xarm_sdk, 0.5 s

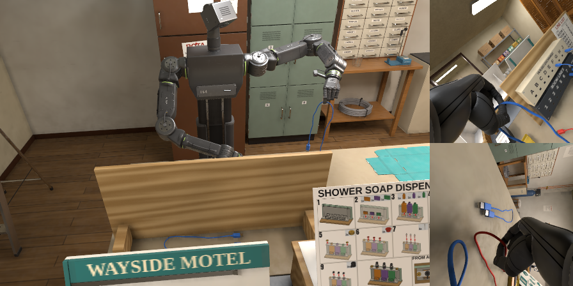R 412 154 50, 42 48 -77, -75 66 0, 0, tips 14 34 90, 16 40 90, 5 36 61, -8 34 54, -18 33 49. L 432 428 412, 38 -19 -91, -82 38 -42, 0, tips 15 -33 89, 16 -43 91, 5 -38 53, -9 -36 47, -18 -35 43. Base. Camera 1600 -89 1019, -84 4 -54, 7 100 -4
right.set_servo_cartesian([411.9, 154.0, 50.1, 179.7, 39.9, -131.4])
right.set_gripper_position(0)
right.move_thumb(14.5, 34.2, 89.7)
right.move_index(16.4, 40.5, 90.5)
right.move_middle(5.2, 36.4, 61.1)
right.move_ring(-8.4, 33.7, 54.4)
right.move_little(-17.8, 33.1, 49.1)
left.set_servo_cartesian([432.0, 428.5, 412.2, -155.0, -0.3, -115.2])
left.set_gripper_position(0)
left.move_thumb(14.8, -32.8, 89.4)
left.move_index(16.0, -43.3, 91.0)
left.move_middle(5.5, -37.6, 53.0)
left.move_ring(-8.5, -35.9, 46.7)
left.move_little(-18.2, -35.0, 42.6)
base.move(0.0, 0.0, 0.0)

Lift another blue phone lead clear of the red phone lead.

right.set_servo_cartesian([411.9, 153.9, 60.3, 179.7, 39.9, -131.4])
right.move_thumb(18.5, 55.4, 74.7)
right.move_index(21.5, 22.3, 74.6)
right.move_middle(5.3, 36.5, 56.0)
right.move_ring(-8.4, 33.8, 50.7)
right.move_little(-17.8, 33.4, 45.0)
left.set_servo_cartesian([432.0, 428.5, 412.3, -155.0, -0.4, -115.2])
left.set_gripper_position(6)
left.move_thumb(18.1, -53.6, 74.8)
left.move_index(20.9, -23.0, 74.2)
left.move_middle(5.5, -37.6, 53.1)
left.move_ring(-9.0, -35.4, 47.1)
left.move_little(-17.8, -34.4, 43.1)
base.move(0.1, 0.0, 0.0)
